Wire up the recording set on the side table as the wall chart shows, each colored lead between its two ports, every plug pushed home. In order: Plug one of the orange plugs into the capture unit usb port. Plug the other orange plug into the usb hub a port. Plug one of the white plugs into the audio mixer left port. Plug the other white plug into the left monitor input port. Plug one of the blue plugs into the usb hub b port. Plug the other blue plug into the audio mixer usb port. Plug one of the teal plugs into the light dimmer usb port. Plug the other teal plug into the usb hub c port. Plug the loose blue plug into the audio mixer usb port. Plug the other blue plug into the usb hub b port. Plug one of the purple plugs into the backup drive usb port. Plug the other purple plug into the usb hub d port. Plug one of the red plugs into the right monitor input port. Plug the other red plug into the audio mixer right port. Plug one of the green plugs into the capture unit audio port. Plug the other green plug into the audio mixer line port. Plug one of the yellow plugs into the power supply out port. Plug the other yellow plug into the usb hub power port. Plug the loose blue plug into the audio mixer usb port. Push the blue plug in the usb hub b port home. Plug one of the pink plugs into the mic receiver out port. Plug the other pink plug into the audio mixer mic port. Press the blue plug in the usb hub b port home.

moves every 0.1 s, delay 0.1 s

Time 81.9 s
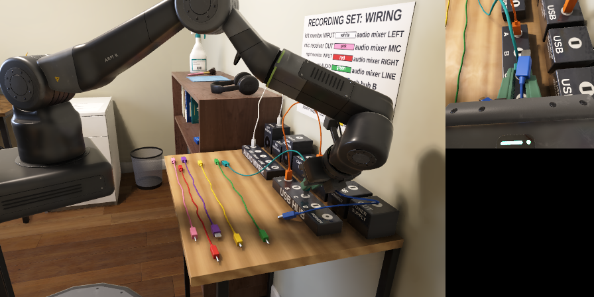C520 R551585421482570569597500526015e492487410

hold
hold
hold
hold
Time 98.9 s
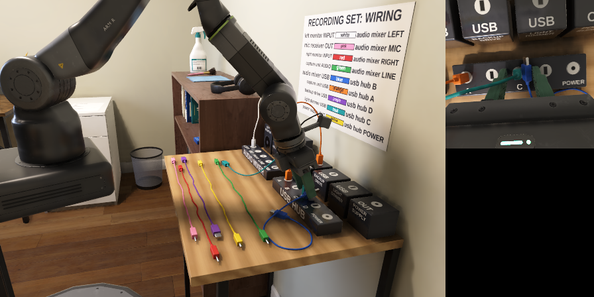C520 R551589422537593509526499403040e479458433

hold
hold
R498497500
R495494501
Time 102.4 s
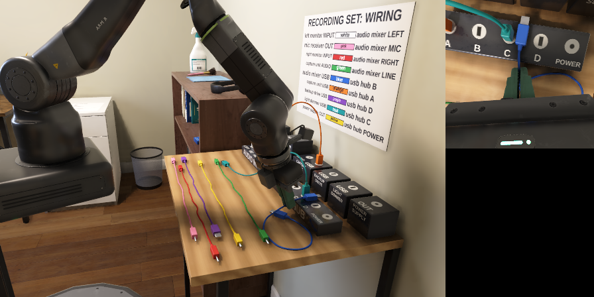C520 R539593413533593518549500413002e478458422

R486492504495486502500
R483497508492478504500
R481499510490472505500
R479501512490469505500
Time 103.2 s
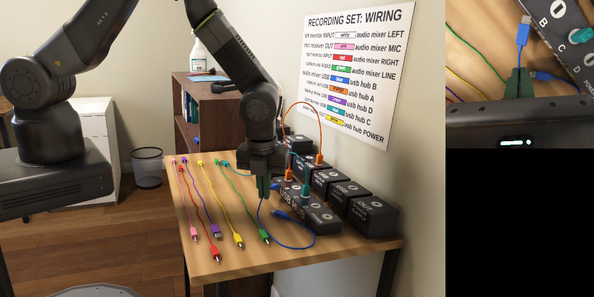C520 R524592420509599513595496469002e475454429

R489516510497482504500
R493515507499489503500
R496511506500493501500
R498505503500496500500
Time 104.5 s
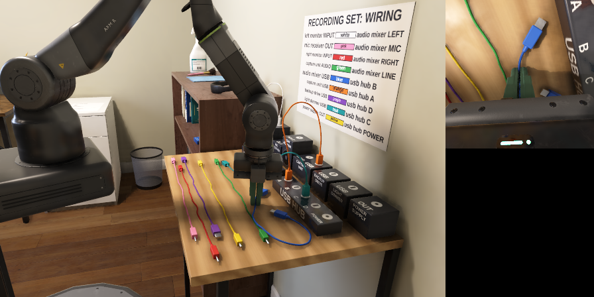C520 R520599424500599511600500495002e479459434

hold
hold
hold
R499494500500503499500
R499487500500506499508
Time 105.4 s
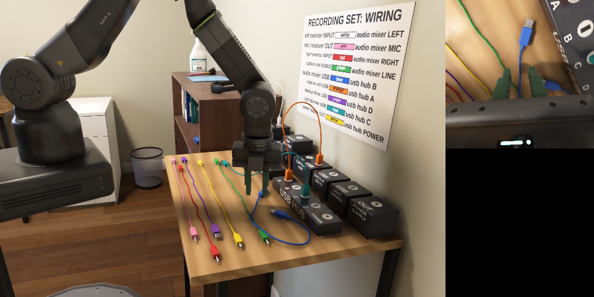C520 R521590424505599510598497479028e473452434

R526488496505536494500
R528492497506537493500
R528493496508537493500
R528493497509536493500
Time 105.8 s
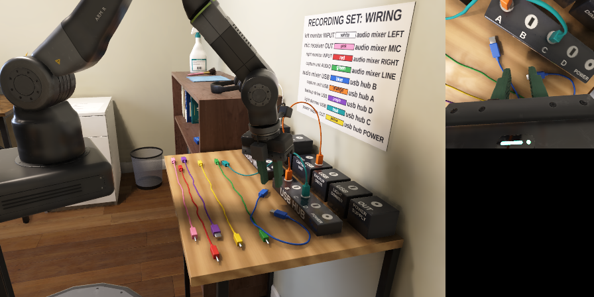C520 R531585423520597511574492433028e471450433

R526494497509533493500
R523498498508527494500
R522507500506517496500
R520515503503509498500
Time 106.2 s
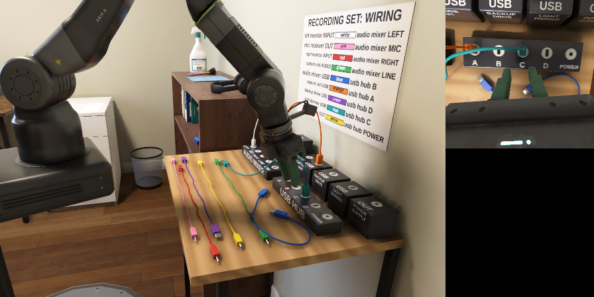C520 R543583421534594510534498406028e472451432

R516516504501504499500
R511512504500501499472
R505506502
R501501501
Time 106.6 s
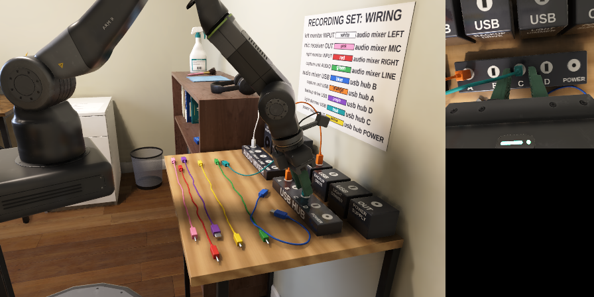C520 R550589423536593510526500403028e478458433

hold
hold
hold
hold
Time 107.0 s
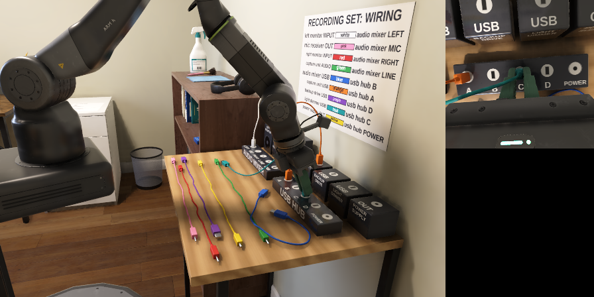C520 R551590423537593510526500404011e479459433

hold
R498495500
R498490500
R498482500
R499474500
R500466500
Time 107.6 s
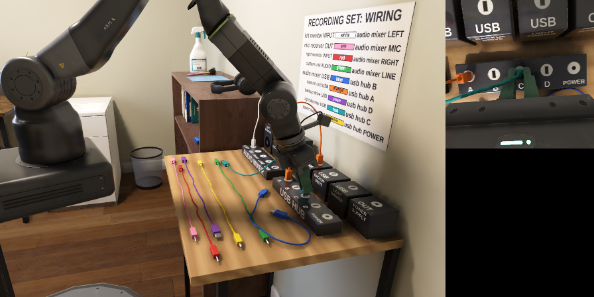C520 R551587423536593510526500403011e477457433

R504465500
R512470499
R521480498
R534487496
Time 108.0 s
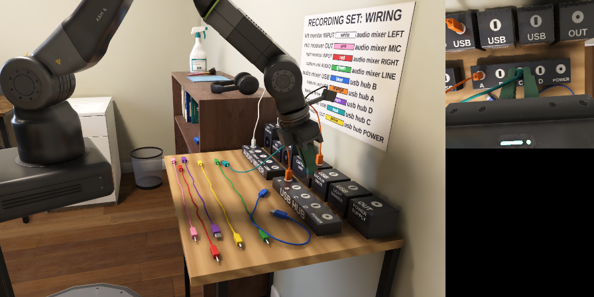C520 R553573423536593510526500404011e471450433

R544491495
R544496495
R538502496
R525508498501500499500
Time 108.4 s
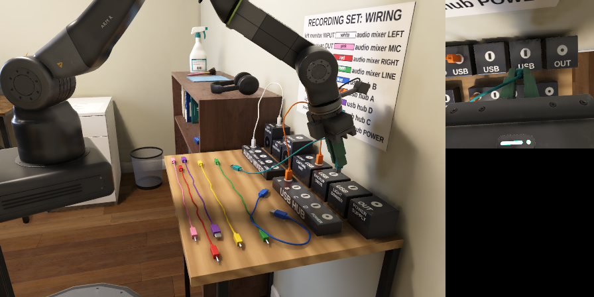C520 R570570420536593510526500404011e478458432

R513514499
R504516500
R500514500
R498508500
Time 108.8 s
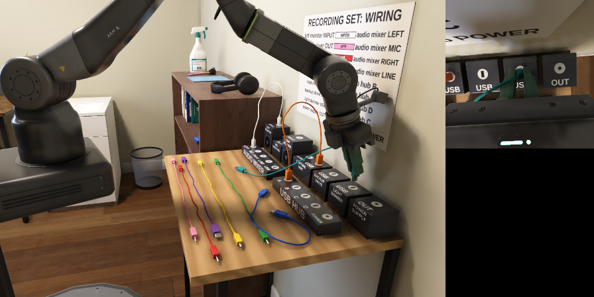C520 R578576420536593510526501404011e484465431

hold
R499499500
hold
hold
R499501500
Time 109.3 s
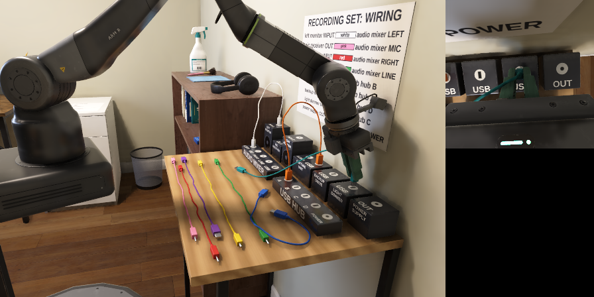C520 R578578420537593510526500404011e484467431

R499503500
R499505500
R499504501
R499504501
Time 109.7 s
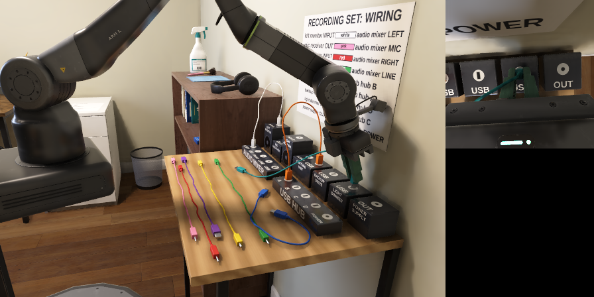C520 R578580420537593510526500404011e485468431

R499506500
R499506500
R499506500
R499508500
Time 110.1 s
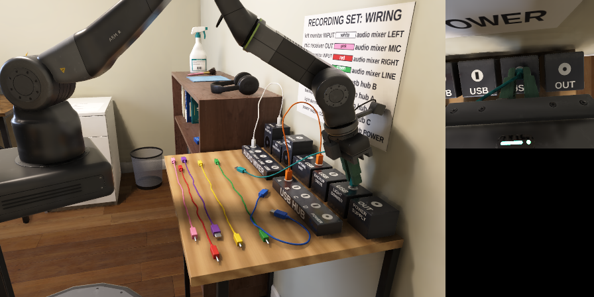C520 R578581420537592511526500404011e486468431

R499509500
R499510500
R499509500
R499511500
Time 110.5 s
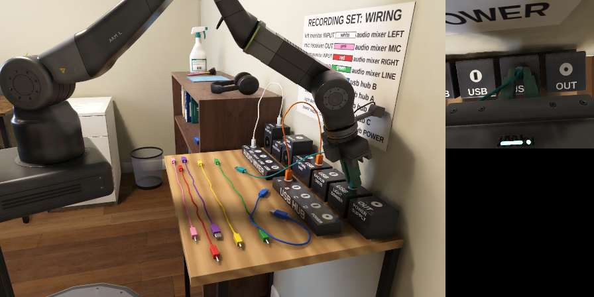C520 R578582420537592511527500404011e486469431

R499513500
R500500500
hold
hold
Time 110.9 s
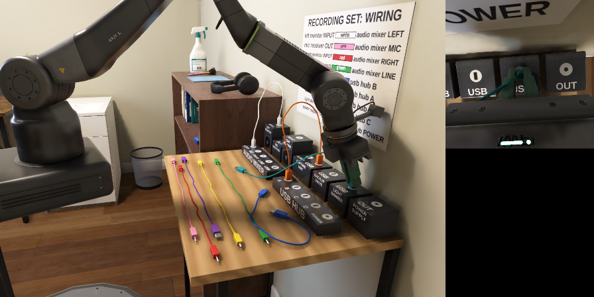C520 R578582420537592511527500404011e486469431

hold
hold
hold
R499499500500500500500
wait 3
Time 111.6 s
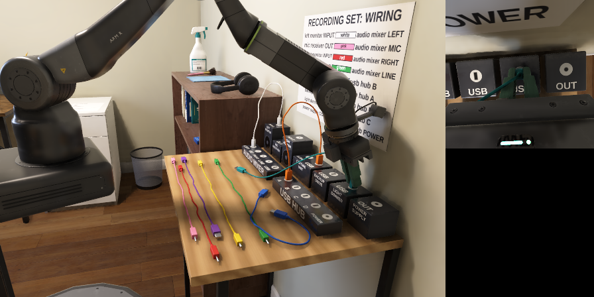C520 R578582420536593511527501404011e486469431

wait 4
R499499500500500500515
R499499500500500500512
hold
hold
R498498500
R496493500499500499500
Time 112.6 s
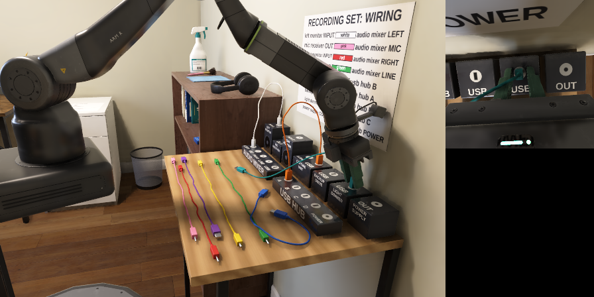C520 R578582420536593511527501404023e486469431

R494486499
R487473498
R478463495501501501500
R464463493502502502500
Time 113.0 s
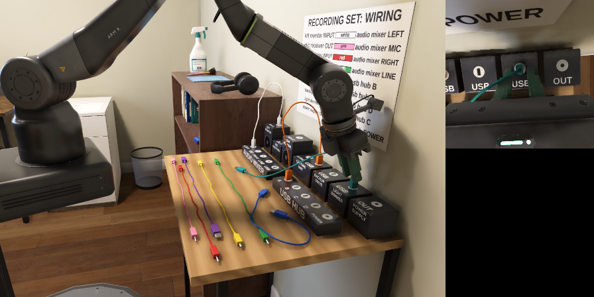C520 R575577419537593510527500404023e483464431

R451472491503504504500
R441484491504505505500
R437492492505506506500
R435497495505507508500
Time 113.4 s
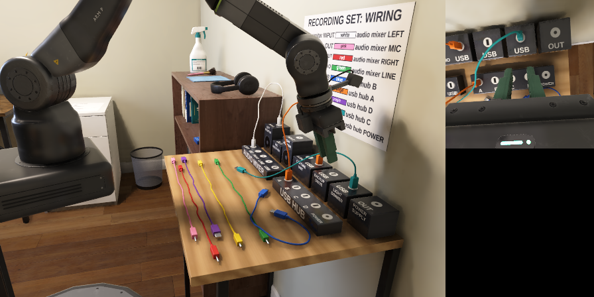C520 R556565416533594512521505402023e469448428

R435498500506508510500
R436498510507510512500
R439498521508512513500
R448498536508514516500
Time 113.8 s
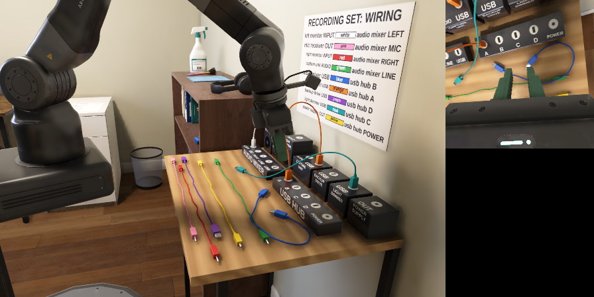C520 R529564416523596517508516402023e457438427

R459498548508515518500
R471501557508516520500
R482504562508517521500
R493511563507519523500
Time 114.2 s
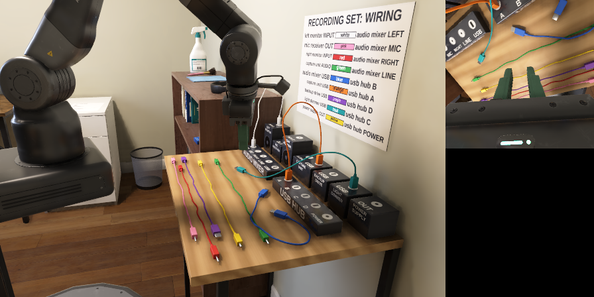C520 R512563434504597525482526405023e452434434

R502519561506521526500
R511529554506521528500
R519535545505520528500
R520536533503517525500
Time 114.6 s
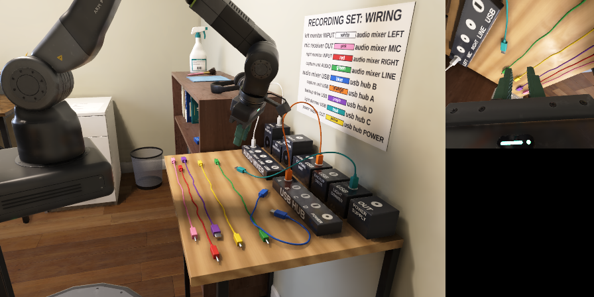C520 R512571459479591536446520418023e465445443

R517532522501513520500
R510524511501509514500
R504515504500506509500
R500507501500503504500
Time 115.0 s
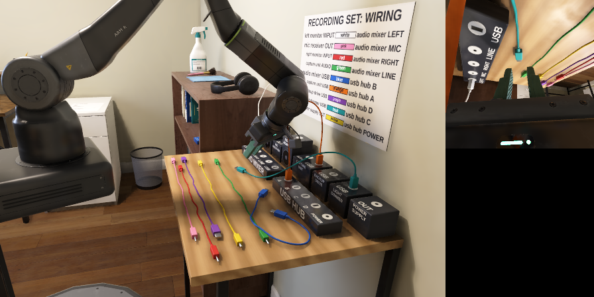C520 R519584469460580544428502431023e482465447

R499502501
hold
hold
R497505504
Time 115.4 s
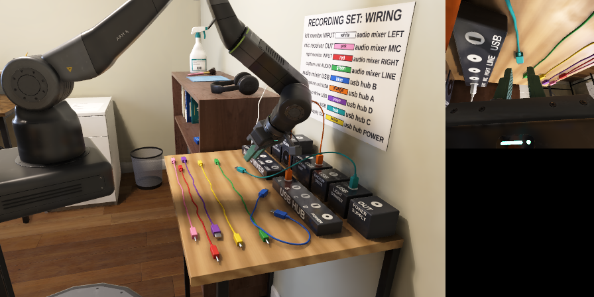C520 R520586469458579545426500433023e484468447

R493511507
R489519511
R487522513
R488520512
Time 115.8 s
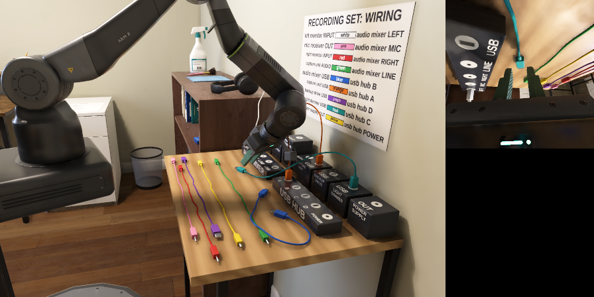C520 R517592472458579545426500433023e485470449

R491514509
R495507504
hold
hold
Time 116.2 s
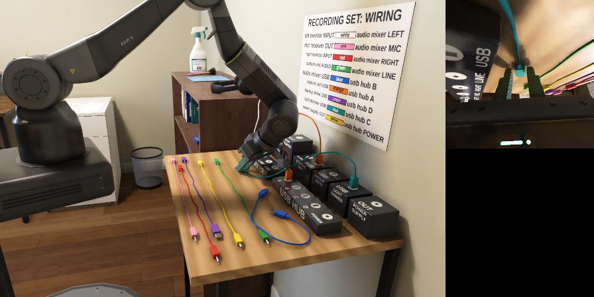C520 R514598475458579545426500433023e486473452

R499499500500500500477
hold
hold
hold
hold
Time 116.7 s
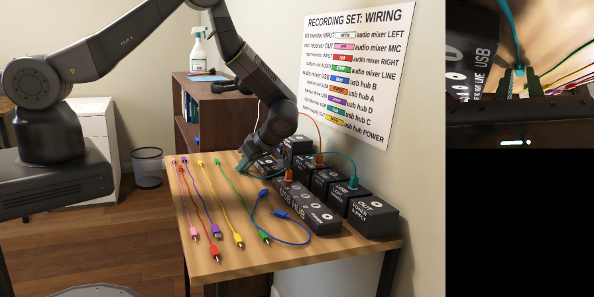C520 R514597475458579545426500433015e486473452

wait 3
R499493501501499499500
R499485501502498498500
R499473500504495496500
R498463498507491493500
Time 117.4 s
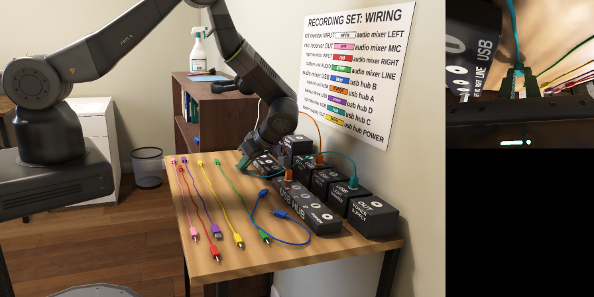C520 R514595476459579546427502432015e485471452

R494459495510486489500
R490462490514481486500
R488471485517477483500
R488480479518475481500
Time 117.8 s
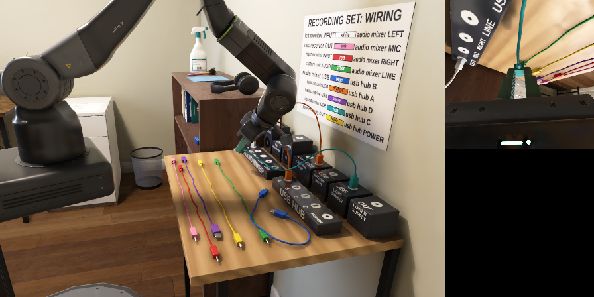C520 R512579473462578549444523421015e477459448

R490486474518474479500
R494488470517474478500
R499489466517475478500
R503490462517475477500
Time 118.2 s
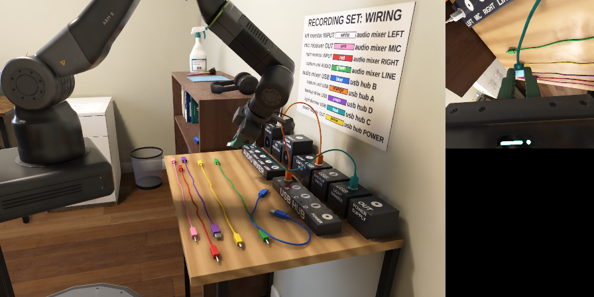C520 R508572463465575556487555418015e473452439

R507492458517475476500
R510494455516475476500
R512495454515476476500
R515496456515476475500
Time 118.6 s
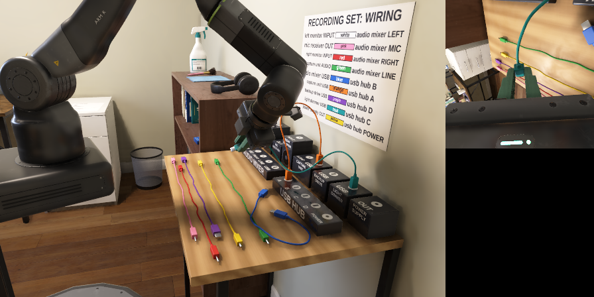C520 R511569445469572562536569438015e474453426

R519498461515477474500
R525499467515477473500
R531501474515477473500
R537504480514478473500
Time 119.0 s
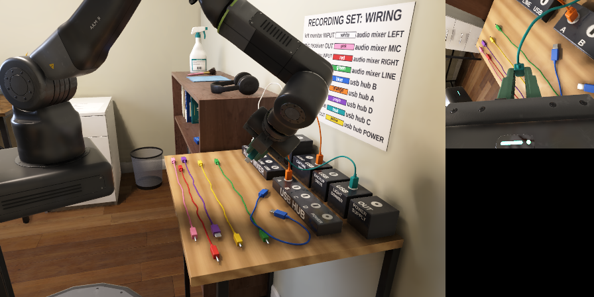C520 R520568428473568568577558473015e477459414

R543506488514479473500
R547508494513480473500
R545511499511483475500
R539514502509486479500
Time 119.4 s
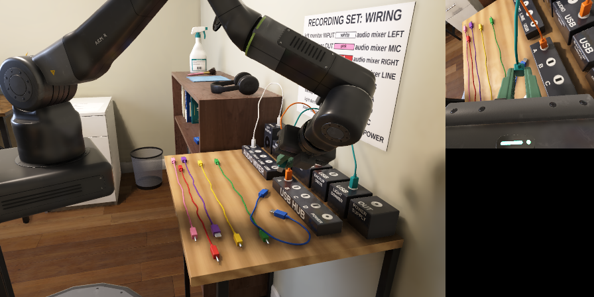C520 R538571421476564573596524510015e485474409

R526522503506491486500
R514529502504495492500
R505526501
R501518501
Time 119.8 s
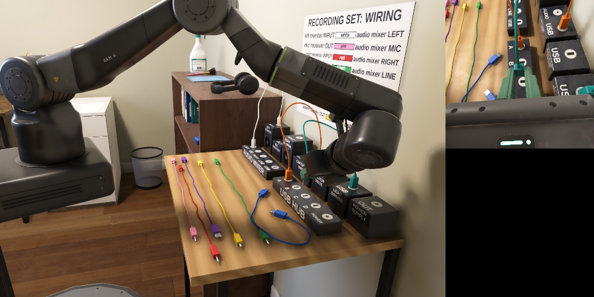C520 R551580422478561576596501526015e492489407

R499508501
hold
hold
hold
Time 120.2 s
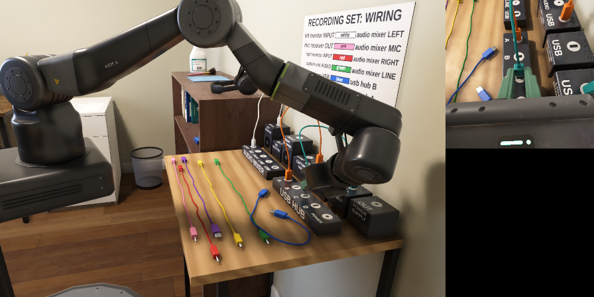C520 R551585422479561576596500526015e494493407

hold
hold
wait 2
R499500500
R498502500
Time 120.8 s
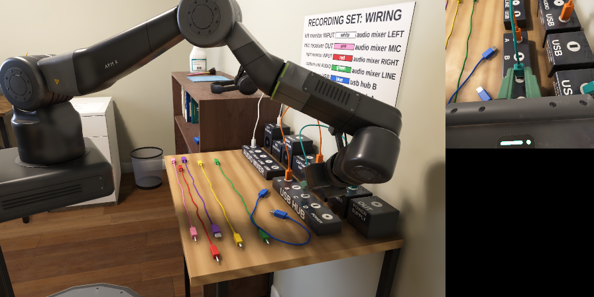C520 R551585422479561576596500526015e494493407

R498503500
R499504500
R499504500
R498504500
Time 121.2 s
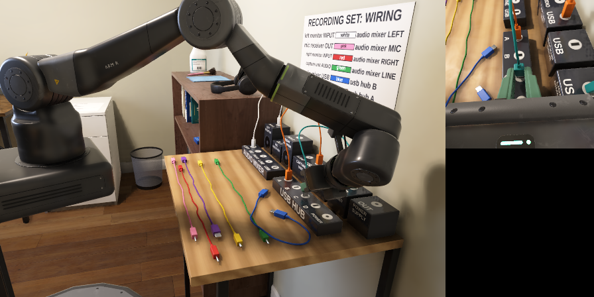C520 R551586422479561576596500526015e494494407

R499505500
R499507501
R499507501
R499508501
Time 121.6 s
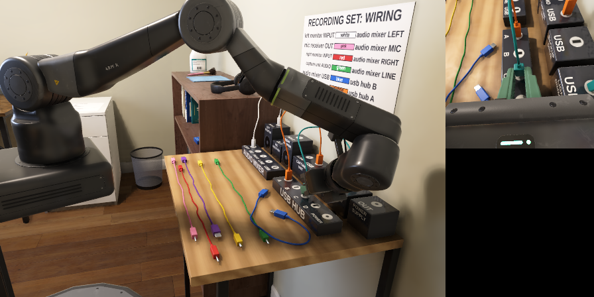C520 R551588422479561577596500527015e494496407

R499509501
R499508501
R499510501
R500500500500500500500
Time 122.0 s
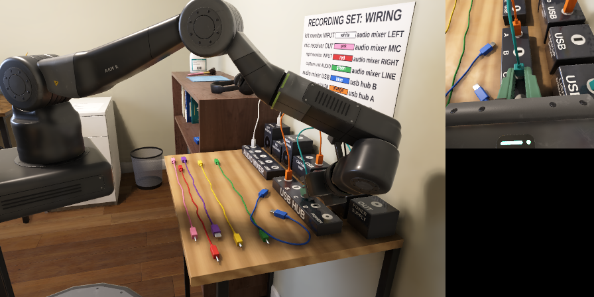C520 R551589422479560577596500527015e495497406

R499500501498500500500
R499500501
hold
hold
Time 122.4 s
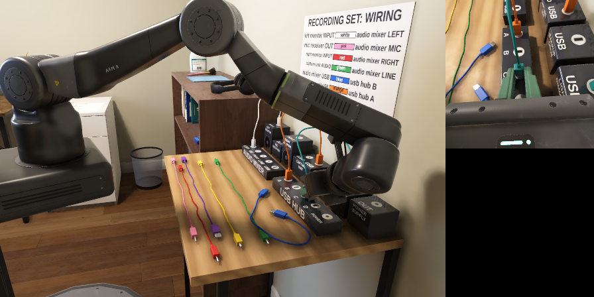C520 R551589422478561577596500527015e495497407

hold
R499499500500500500500
hold
hold
hold
R499499500500500500515
R499499500500500500512
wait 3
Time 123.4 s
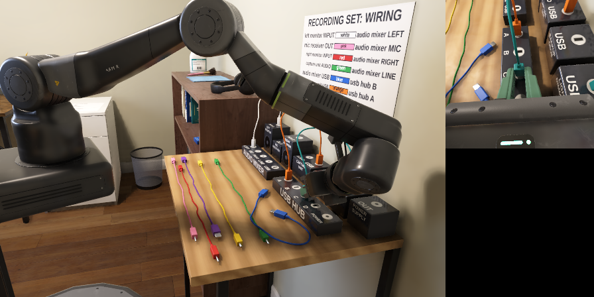C520 R551589422478560577596500527025e495497407

hold
hold
R500496497499501499500
R501492491499501499497
R503483480499501500500
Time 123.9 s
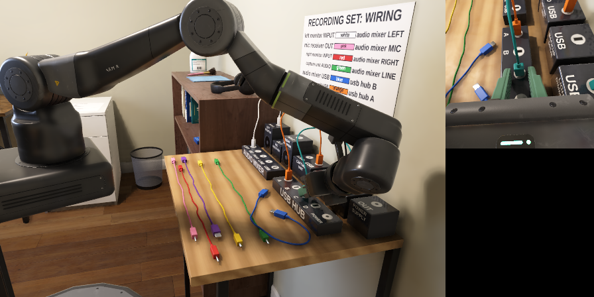C520 R551589421479561577596500527027e494496406

R505476470499502502500
R500475470498507505500
R492481476497512510500
R482488485496519516500
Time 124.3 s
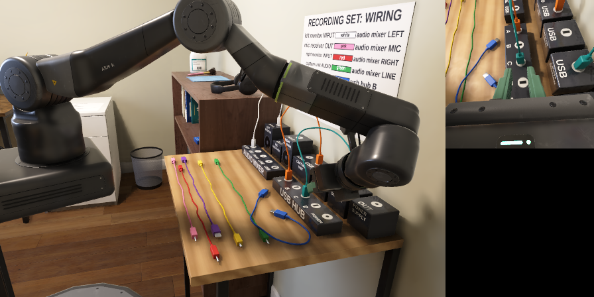C520 R553581410481562576598504522024e492494401

R475494491495525521500
R470496495496529524500
R469497495497530525500
R468498495498530526500
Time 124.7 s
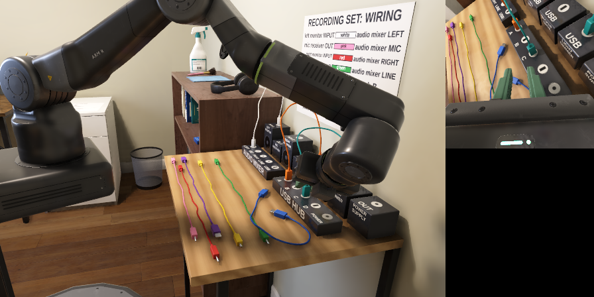C520 R543577406490562578594532487024e486482397

R468498495498529526500
R470498497500529526500
R472498499501529526500
R474498503503529526500
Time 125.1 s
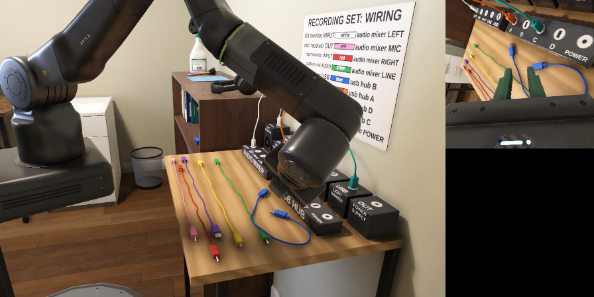C520 R531577404501561579560563451024e478470394

R477498508504529526500
R480498513505529526500
R483498517506529526500
R485498522508528526500
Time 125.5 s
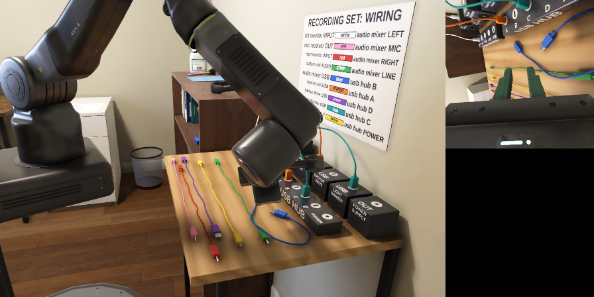C520 R521576407512559579507579440024e472463393

R488499526509528526500
R492499528510527526500
R494500528511527526500
R498501526513527526500
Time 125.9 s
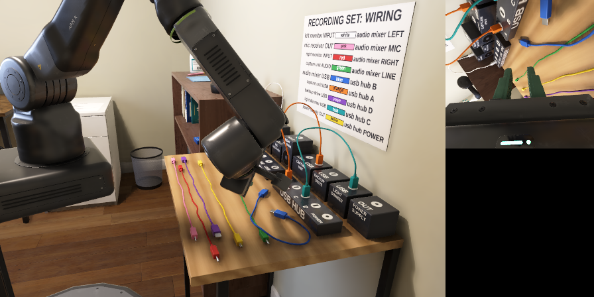C520 R516576417523556579454578458024e470458396

R502502525514526526500
R506505523515525526500
R510507521516525526500
R515508519517525526500
